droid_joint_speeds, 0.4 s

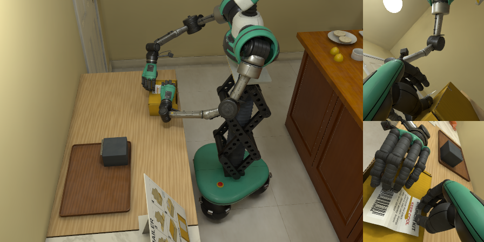R joints 56 30 -67 84 80 -58 -35, 488 -11 972, 0 0 -100, 23 97 0, 10, tips 15 34 125, 21 59 125, 4 60 125, -12 60 121, -27 62 109. L joints 20 22 -30 69 -49 84 64, 394 16 982, 0 -90 -43, 24 42 -87, 19, tips 15 -28 124, 22 -63 126, 4 -62 125, -12 -63 122, -27 -65 109. Torso joints 398. Base. Camera 470 1578 2126, -7 -75 -66, -100 8 0

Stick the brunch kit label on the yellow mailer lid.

[0.00, 0.00, 0.00, 0.00, 0.00, 0.00, 0.00, 0.88, 0.000, 0.000, 0.000, 0.000, 0.000, 0.000, 0.000, 0.000, 0.000, 0.000, 0.000, 0.000, 0.000, 0.000, 0.000, 0.00, 0.00, 0.00, 0.01, 0.00, 0.00, 0.00, 0.79, 0.000, -0.003, 0.001, 0.000, 0.000, 0.000, 0.000, 0.000, 0.000, 0.000, 0.000, 0.000, 0.000, 0.000, 0.000, 0.000, 0.000, 0.000, 0.000]
